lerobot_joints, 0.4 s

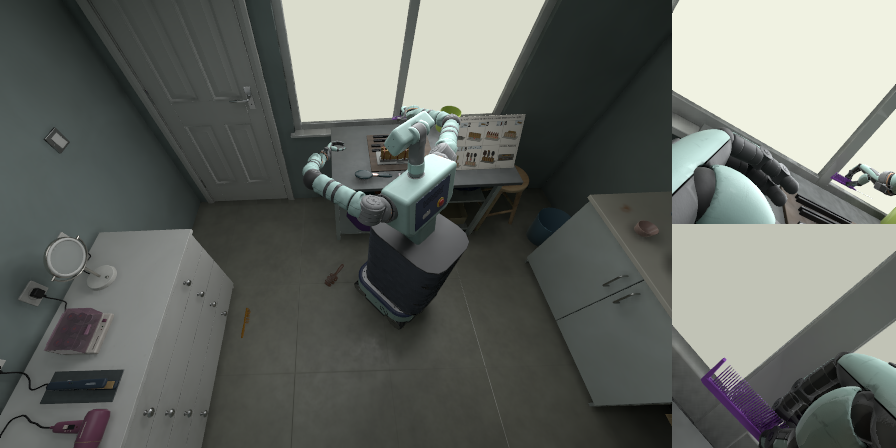R joints 54 82 -57 66 46 -38 81, 624 -640 841, 28 -22 -94, 76 -55 35, 0, tips 13 35 104, 18 46 105, 4 46 105. L joints 99 35 -106 66 -124 -45 -30, 599 -80 943, -46 -88 -13, -89 46 4, 26, tips 12 -20 105, 17 -58 105, 3 -59 105. Torso joints 174. Base. Camera -330 769 1996, 44 -36 -82, -67 -74 -4
{"right_j1.pos": 53.7, "right_j2.pos": 81.6, "right_j3.pos": -57.1, "right_j4.pos": 66.3, "right_j5.pos": 46.4, "right_j6.pos": -38.1, "right_j7.pos": 81.4, "right_grip.pos": 0, "right_thumb_x.pos": 12.7, "right_thumb_y.pos": 34.8, "right_thumb_z.pos": 104.2, "right_index_x.pos": 17.7, "right_index_y.pos": 45.7, "right_index_z.pos": 105.2, "right_middle_x.pos": 3.7, "right_middle_y.pos": 45.7, "right_middle_z.pos": 105.2, "left_j1.pos": 99.1, "left_j2.pos": 35.5, "left_j3.pos": -105.9, "left_j4.pos": 66.1, "left_j5.pos": -124.2, "left_j6.pos": -45.0, "left_j7.pos": -29.8, "left_grip.pos": 32, "left_thumb_x.pos": 12.4, "left_thumb_y.pos": -19.7, "left_thumb_z.pos": 105.0, "left_index_x.pos": 17.4, "left_index_y.pos": -58.1, "left_index_z.pos": 105.2, "left_middle_x.pos": 3.1, "left_middle_y.pos": -58.6, "left_middle_z.pos": 105.4, "t1.pos": 174.4, "forward.pos": 0.0, "left.pos": 0.0, "turn_left.pos": 0.0}

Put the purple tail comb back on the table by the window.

{"right_j1.pos": 48.3, "right_j2.pos": 78.6, "right_j3.pos": -55.2, "right_j4.pos": 64.2, "right_j5.pos": 30.5, "right_j6.pos": -30.2, "right_j7.pos": 90.9, "right_grip.pos": 0, "right_thumb_x.pos": 13.5, "right_thumb_y.pos": 44.5, "right_thumb_z.pos": 100.6, "right_index_x.pos": 17.1, "right_index_y.pos": 39.0, "right_index_z.pos": 102.6, "right_middle_x.pos": 3.9, "right_middle_y.pos": 41.8, "right_middle_z.pos": 103.3, "left_j1.pos": 99.1, "left_j2.pos": 35.4, "left_j3.pos": -105.9, "left_j4.pos": 66.0, "left_j5.pos": -124.2, "left_j6.pos": -45.0, "left_j7.pos": -29.8, "left_grip.pos": 32, "left_thumb_x.pos": 12.2, "left_thumb_y.pos": -19.7, "left_thumb_z.pos": 105.0, "left_index_x.pos": 17.4, "left_index_y.pos": -59.0, "left_index_z.pos": 105.0, "left_middle_x.pos": 3.0, "left_middle_y.pos": -58.6, "left_middle_z.pos": 105.4, "t1.pos": 174.5, "forward.pos": 0.1, "left.pos": -0.1, "turn_left.pos": 0.0}
